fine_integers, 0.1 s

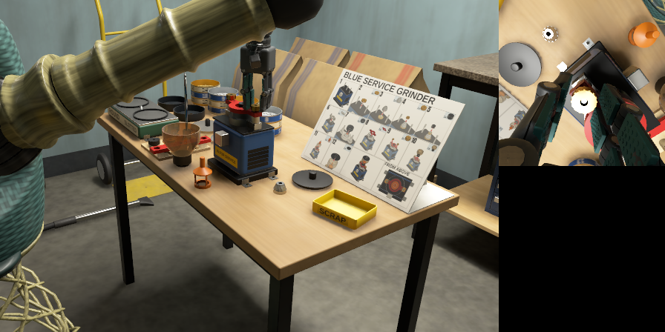R 733 -157 224, 0 -1 -100, -40 92 -1, 34. Base. Camera -152 -1059 611, 63 66 -41, 73 -68 2
73346,-15660,22396,-6352,30757,-117,3393,0,0,0

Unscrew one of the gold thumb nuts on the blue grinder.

73312,-15570,22368,867,31413,-112,3396,-3,1,3
